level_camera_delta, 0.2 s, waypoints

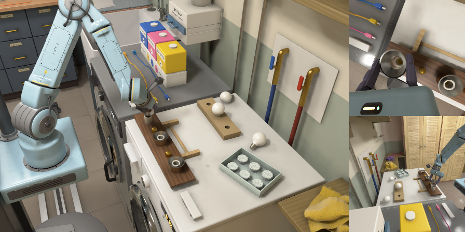R -82 770 1052, 36 77 53, 83 0 -56, 56. Base. Camera 883, 0 61 79, 100 0 0

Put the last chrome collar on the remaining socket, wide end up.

R497499498500500500495 B500500500
